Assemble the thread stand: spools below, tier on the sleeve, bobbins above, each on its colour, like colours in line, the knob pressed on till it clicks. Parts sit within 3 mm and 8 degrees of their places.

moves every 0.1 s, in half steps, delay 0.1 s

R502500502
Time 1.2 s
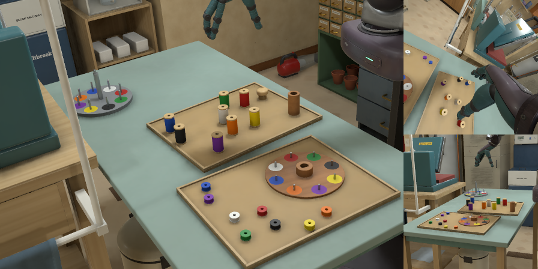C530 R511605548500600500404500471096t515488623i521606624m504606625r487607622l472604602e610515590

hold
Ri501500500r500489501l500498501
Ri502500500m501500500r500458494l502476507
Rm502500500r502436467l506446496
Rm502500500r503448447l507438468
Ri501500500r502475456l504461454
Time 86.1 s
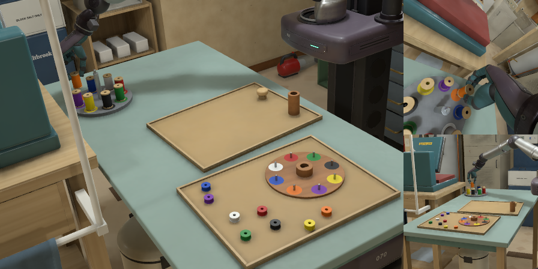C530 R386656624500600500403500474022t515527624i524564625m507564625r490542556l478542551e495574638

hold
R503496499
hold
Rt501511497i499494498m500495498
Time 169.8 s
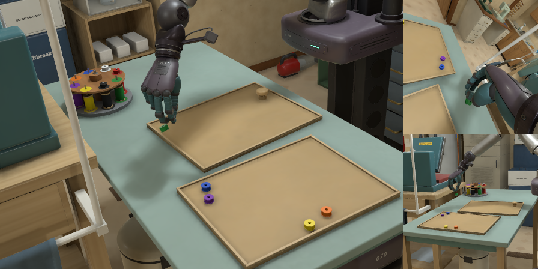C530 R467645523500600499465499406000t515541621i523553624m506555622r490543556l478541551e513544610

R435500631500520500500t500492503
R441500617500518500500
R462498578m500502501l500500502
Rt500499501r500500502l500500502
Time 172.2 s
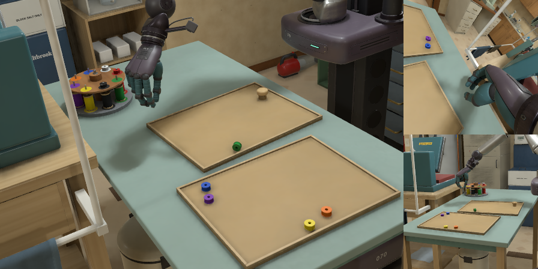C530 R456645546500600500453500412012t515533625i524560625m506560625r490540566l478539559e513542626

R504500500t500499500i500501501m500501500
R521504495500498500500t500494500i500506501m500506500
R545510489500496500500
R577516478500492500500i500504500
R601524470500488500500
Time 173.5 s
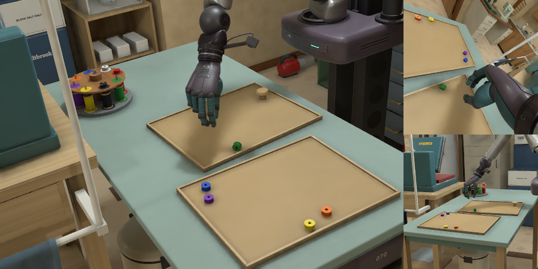C530 R497658533499600500468500405024t515528625i524566626m506566625r490540566l478539559e521537610

R554550486
R531544492
R513528499
R506514500
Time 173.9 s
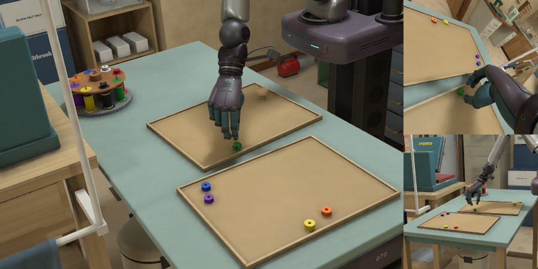C530 R506666530500600500470500404024t515528625i524566626m506566625r490540566l478539559e520539603

hold
hold
hold
R500504504
R500510504500502500500
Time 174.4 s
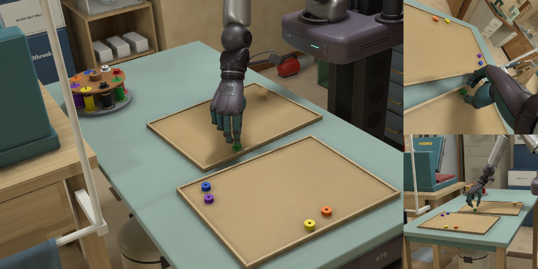C530 R506667530500600500470500404024t515528625i524566626m506566625r490540566l478539559e520540602

R500522504
R501532503
R501532503
R501526503
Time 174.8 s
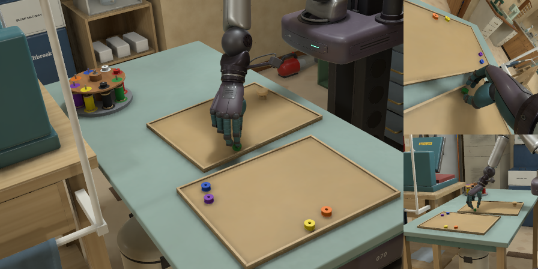C530 R506670530500600500470500405024t515528625i524566626m506566625r490540566l478539559e519542601

R501514503
hold
hold
hold
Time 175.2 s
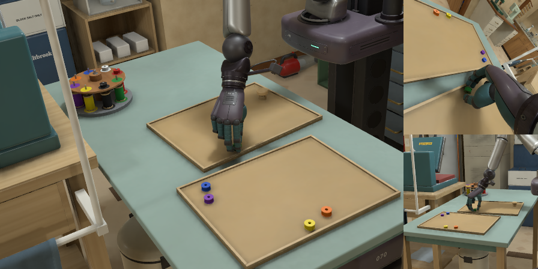C530 R506673530500600500470500405024t515528625i524566626m506566625r490540566l478539559e517544599

Rt500506500i500494500m500495500
hold
Rt500506500i500494500m500495500
Rt500505500i500495500m500495500
Rt501510497i499494498m500495498r500500499
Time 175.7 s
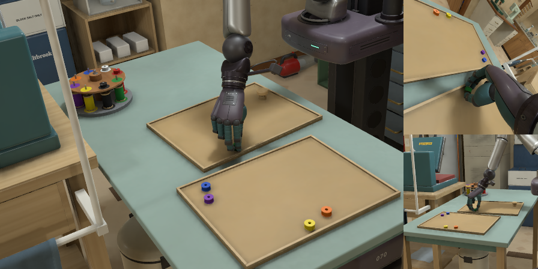C530 R506673530500600500470500405012t515534625i524560626m506561625r490540566l478539559e517544599

Rt502520493i498489496m499491496r500500497l501500498
Rt502521492m499491496
Rt502518493r500500497l501501497
Rt502516494m500492497r500500497
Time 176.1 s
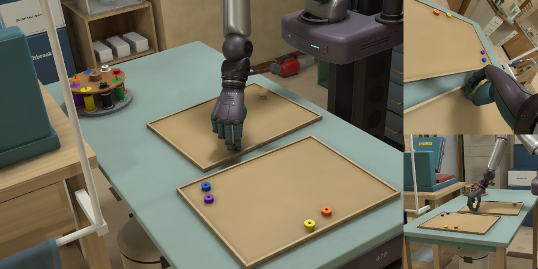C530 R506673530500600500470500405007t515537624i523558625m506559625r490540563l479539557e517544599

Ri499491497m500493497l500500498
Rt501514495r500500497l500500498
Rt501513495i499492497l500500498
Rm499494497r500501497l500501498
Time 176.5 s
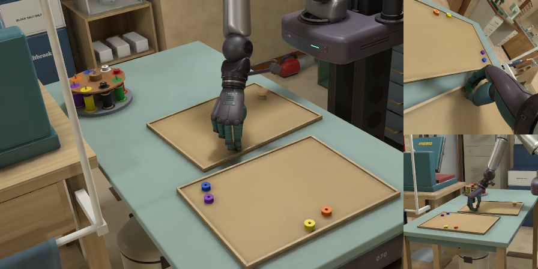C530 R506673530500600500470500405007t515536624i524558625m507559625r490540560l479540555e517544599

R501486503t501512496i499493498r500501497l500501498
R501462503t501513496l500501498
R500452506505500498500t502515495m500494497r500501498l500501498
R498462512519498494500i498492497
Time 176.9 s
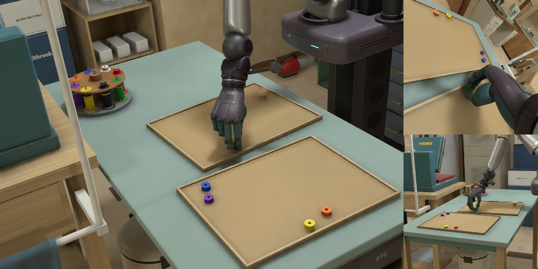C530 R506672530500600500470500405007t515536624i524558625m506558625r490541557l478541552e518543600

R495482518531496491500t502514495i498493497r499501499
R492494521538494489500r499502499
R493498523541494488500
R493498525543494488500
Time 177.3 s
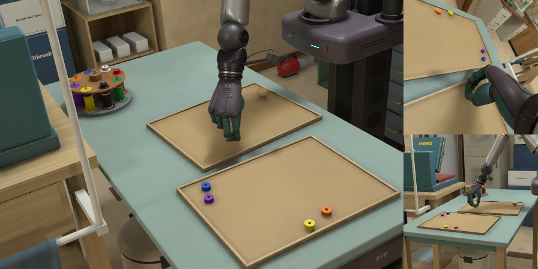C530 R506667533503599514472514405007t515536624i524558625m507559625r490542556l478542551e525538598

R493498525543494488500t502515494i498492497m499493497
R493500525542494490500t502516494
R493500525542494490500i498491497
R493502525542494490500t502518494i499490497m500492497
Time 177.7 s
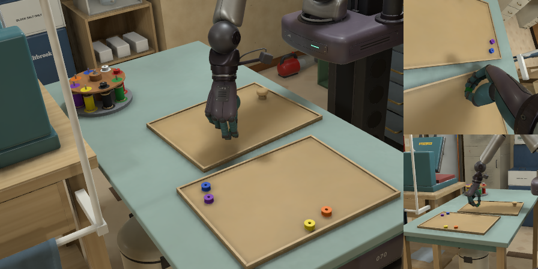C530 R505667537509593536476537410007t515536624i523558625m506559625r490543556l478542551e529538590

R493500525543494488500t502519493i499489496m500491496
R493502525543494488500
R495504524535496492500t502517493i498490496m499492496
R496512516523498496500t502516495i498492497m499493497
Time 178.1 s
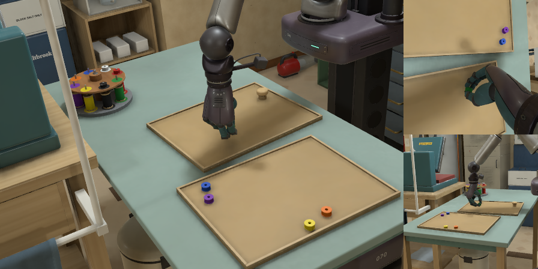C530 R503667542513579560483561423007t515536624i524557625m507559625r490543556l478542551e530543581

R499516508t502515495
R501520503
R501520503t502514495i498493497m500494497
R501522503t502513496i498493498m500494498
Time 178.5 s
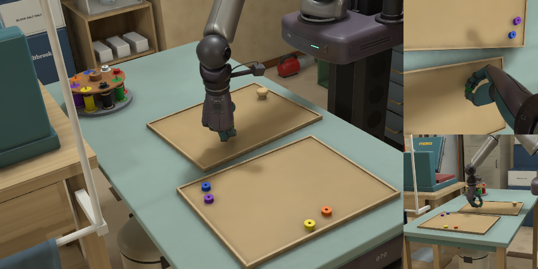C530 R503669544514574565484567427007t515536624i524557625m506559625r490543556l478542551e530545579

R501518503
R501512503m499495498
Rt501512496
Rt501511497i499494498
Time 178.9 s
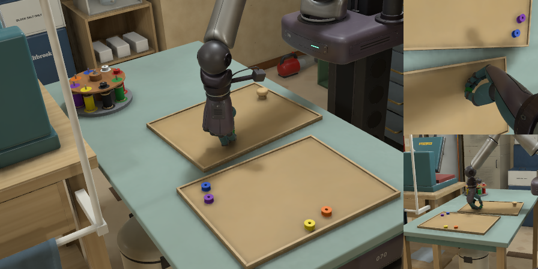C530 R503673544514574566484567427007t515536624i523558626m506559625r490543556l478542551e529547577

Rt501510497m500496498
Rt501509497i500495498
Rt501507498i500496499m500498499
Rt500502500i500499500m500499500
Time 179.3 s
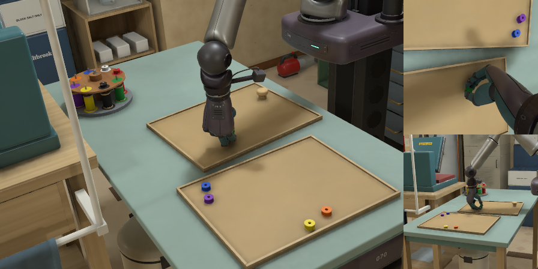C530 R503673544514574565484567427008t515535624i524558626m506558625r490543556l478542551e529547577

Rt500499500i499501500m500501500
Rt500497500i499503500m500503500
Ri499504500m500504500
Ri500503500
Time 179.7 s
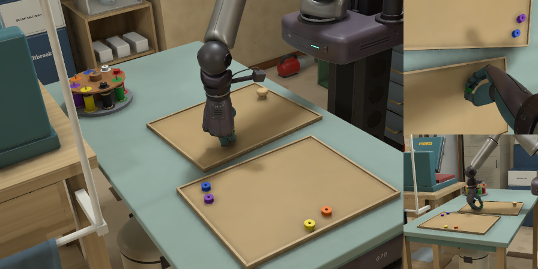C530 R503673544514574565484567427012t515533625i523560626m506559624r490543556l478542551e529547577

Rt500499500m500504501
Rm500505501
hold
R500500500m500506502
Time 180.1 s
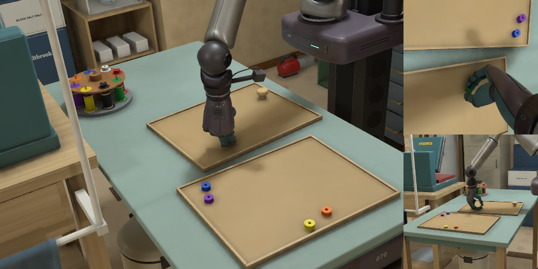C530 R503673544514574565484567427014t515532625i523562626m506559624r490543556l478542551e529547577

R499500497
R498500493m500506502
R497500490m500507502
R497500486
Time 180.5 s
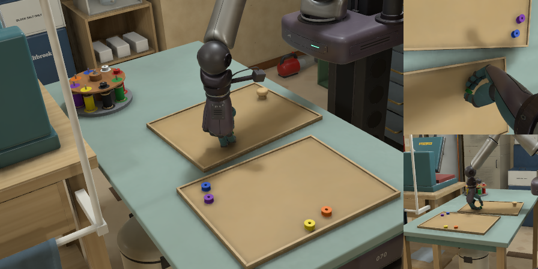C530 R503672543514574565484567427015t515531625i523562626m506560624r490543556l478542551e529547577

R497500486m500507502
R497502484m500507502
R499500487498500499500
R501492492489500500500m500507502
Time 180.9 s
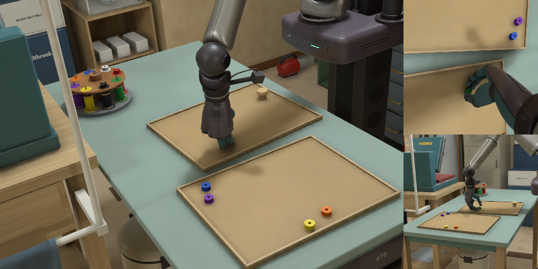C530 R502672541514575565484567427015t515531625i523562626m506561625r490543556l478542551e528548576

R501484498477498504500
R502476505470498506500
R503472510465500508500t500494500i500507500m500506500r500499502l500499501
R502478511460500508500t500493500m500502499r500498504l501498503
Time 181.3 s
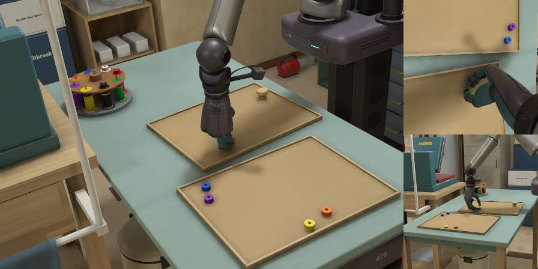C530 R502670540512582556483558420019t515531625i523562626m506568626r490543556l478542551e528543582

R503486514456500509500m500500499r501497505l501498506
R504494517454500508500r500499506l500500504
R504496519454500508500i501500500l500499503
R506498519454500508500r500500504l500500502
